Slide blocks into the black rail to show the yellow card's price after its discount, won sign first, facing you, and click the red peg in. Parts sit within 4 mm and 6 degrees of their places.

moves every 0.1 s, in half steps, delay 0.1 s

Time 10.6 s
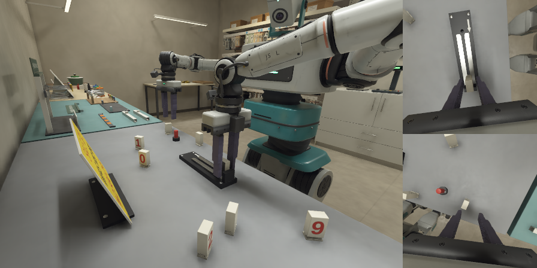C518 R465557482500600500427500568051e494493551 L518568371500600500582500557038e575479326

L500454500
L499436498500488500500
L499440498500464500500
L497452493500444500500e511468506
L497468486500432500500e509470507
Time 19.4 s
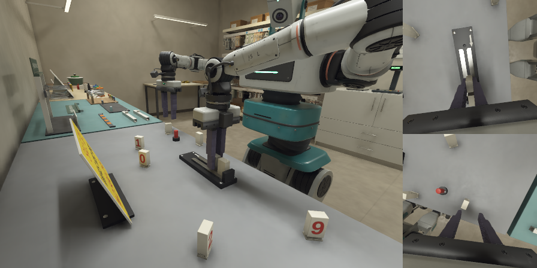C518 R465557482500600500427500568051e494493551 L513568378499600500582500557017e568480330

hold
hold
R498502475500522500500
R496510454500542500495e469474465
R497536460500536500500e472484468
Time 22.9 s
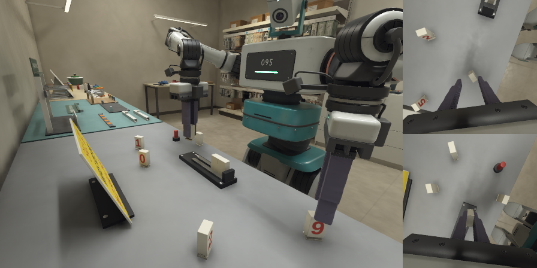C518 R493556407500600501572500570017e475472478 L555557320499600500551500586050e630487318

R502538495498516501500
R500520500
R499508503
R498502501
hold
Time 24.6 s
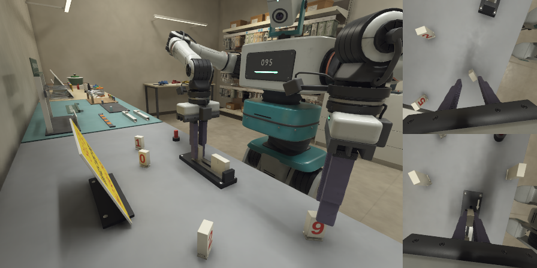C518 R501568395500600500582500557017e479477462 L555557320500600500551500586050e630487318

R535504453
R525504466
R517504478499500498500
R508504488
hold
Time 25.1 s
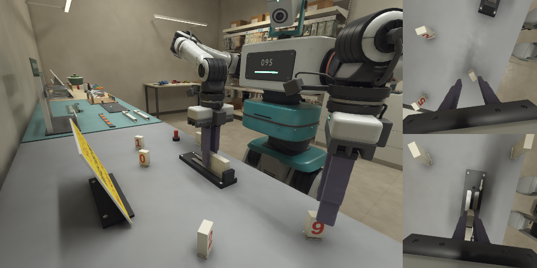C518 R509568383500600500582500557017e485479451 L555557320500600500551500586050e630487318

hold
L500502504500482500500
L500504511500460500500
L502512514500448500500
L502522516500446500493
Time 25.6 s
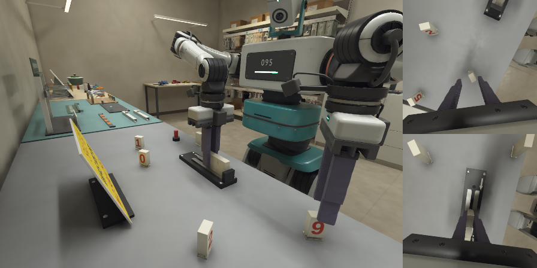C518 R509568383500600500582500557017e485479451 L555558321500600500538500593050e630488318

L502544510500464500500e497504499
L500560504502488499487e495502498
L499552498
L499534498500500500486
L500518500
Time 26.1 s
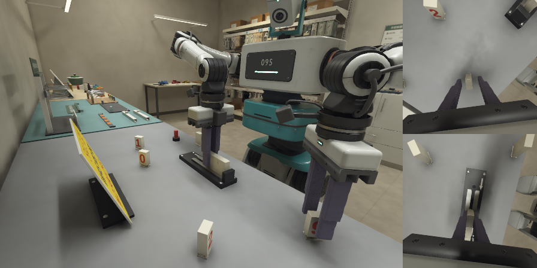C518 R509568383500600500582500557017e485479451 L555569324500600500512500599050e629489317

R504504498500500500521 L500508500500500500460
L500504500500500500464
hold
hold
R499494498
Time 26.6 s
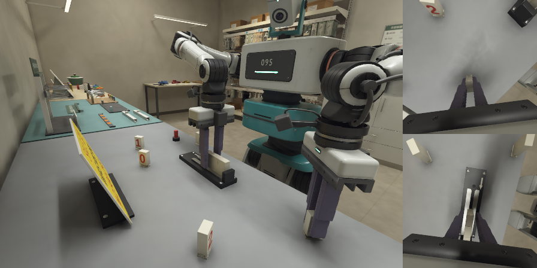C518 R509569383500600500582500557038e485480451 L555571324500600500512500599017e629489317

R497468499
R498440501500504500500 L502496499
R493430505500524500500 L502470499500490500500
R488432507500546500500 L498438501500476500500
R467452515500562500500 L494412507500458500500
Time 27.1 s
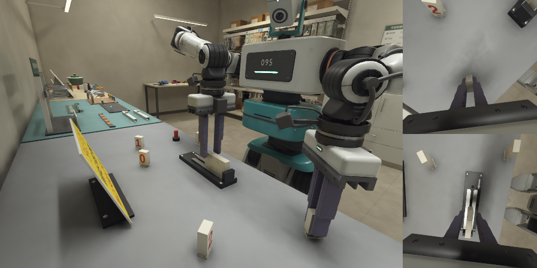C518 R509558383500600500586500551038e485474453 L555569324500600500509500600017e629489317

R449476523500572500503 L486404519500446500500
R437494530502574499500e487482538 L466426544500440500500
R429502533502574499504 L448456569502438499500e436452498
R425504533500576500500 L438482581502442499500
R426504535500576500506 L434496587500446500500
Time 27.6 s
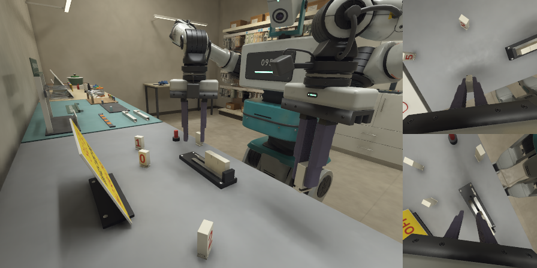C518 R495551390500600500599500487038e483468462 L548549333500600500460500592017e622481317

R426504535501574502500 L435502589500446500500
R426502535501574502500 L435502589503446501500e406464519
R427502534500574500500 L434500587503448503500e407466527
R427504534500574500503 L434500587501448502500e406470534
R427504534501574502500 L433500590501448502500e405472543
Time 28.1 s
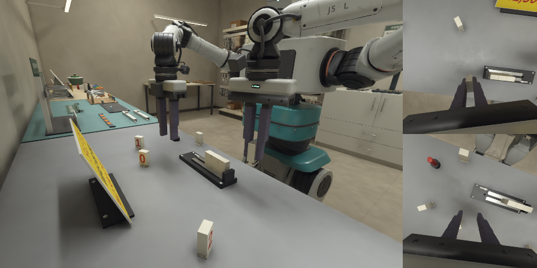C518 R474552399501600500566500424044e479467472 L530548357501600500420501561017e595470321

R427502534501574502500 L432500588501448502500
R427502534500574500500 L434500587501446502500
R427504534500574500503 L434500587501446502500
R429504533501572502500 L434500587501448502500e422484568
R435504531501566502500e492516512 L436500587501448502500e428488572
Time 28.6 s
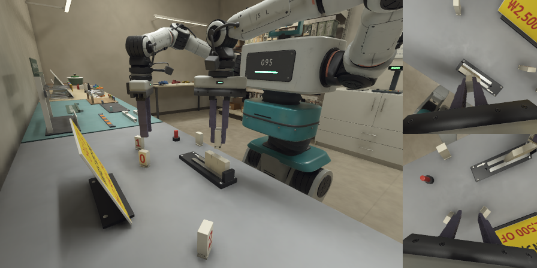C518 R454553409501600500500500400050e477468478 L512548381501600499401501514017e569464336

R451502524501550502500e491518510 L436506587501444502500e432496577
R469502515500532500500 L438520581501442502500e438506577
R483500507500516500500 L455552559501440502500e451518559
R493500503501508502500 L473578535501442502500e463528537
L488570513501458502500e479524517
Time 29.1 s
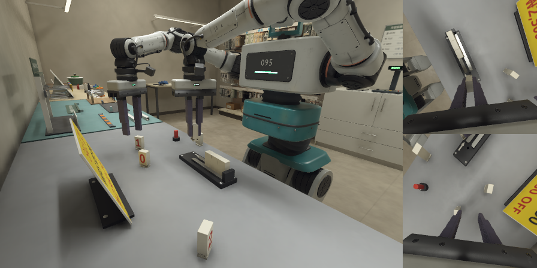C518 R442554414501600500459500409050e475472480 L496554403501600499408501462017e550465357

L496548502501478502500
L499526498501490502500
L502512499
hold
hold
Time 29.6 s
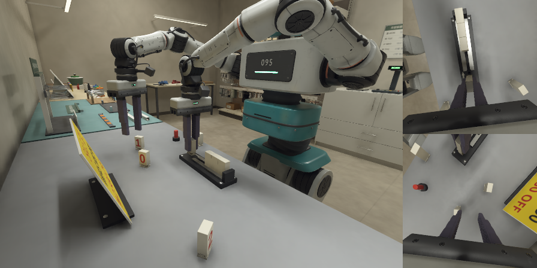C518 R442554414500600500458500409050e475471480 L494566405500600500418500442017e547469359

hold
L501510497
L502518495
L506514489
L510506483
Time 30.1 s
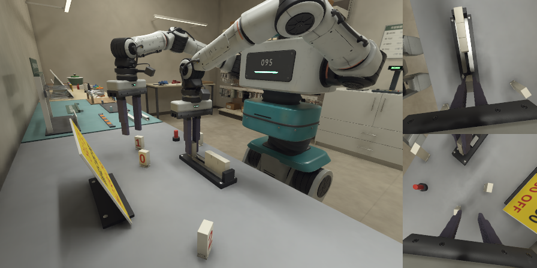C518 R442554414500600500458500409050e475471480 L495568404500600500418500443017e547470359

L515504479
L518504475
L526504463
L534504452
L531504455e528488467
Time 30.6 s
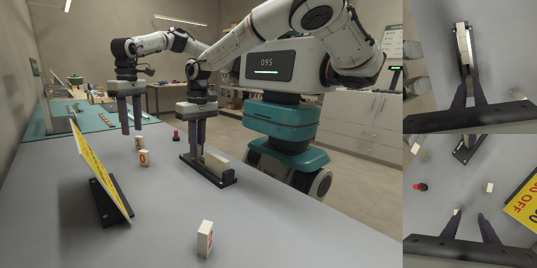C518 R442554414500600500458500409050e475471480 L500568397499600500418500443017e551469353

L524504464
L518504475
L514504481
L508504488
hold
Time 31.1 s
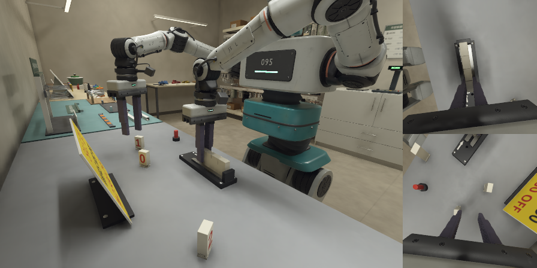C518 R442554414500600500458500409050e475471480 L505568390500600500418500443017e556467346

hold
L503504497499500498521
hold
hold
hold
hold
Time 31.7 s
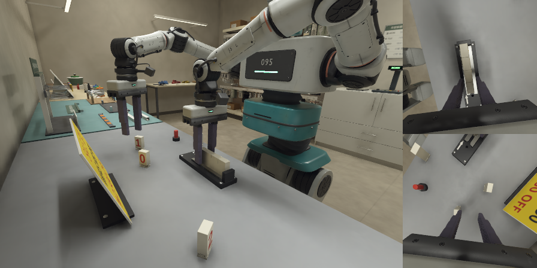C518 R442554414500600500458500409050e475471480 L505568389501600500418501443038e557467346

hold
R507502491 L500484500
R520506470 L500458500
R534508452 L503432492
R545510436 L510418483e537460489
R550512432 L523432460500500500503e551464477
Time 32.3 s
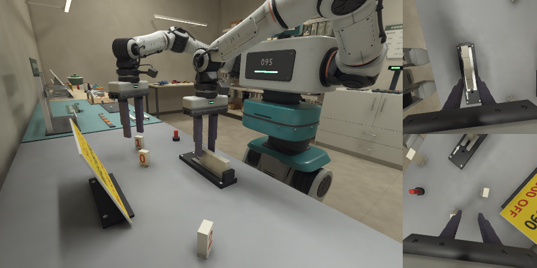C518 R446555408500600500458500409050e476472475 L505560389500600500418500443038e560464345

R545512436 L538464435
R533508450499500498500 L548486416500500500505
R522506469 L553496412
R511504485 L553498412
R505502491 L551496412e576508458
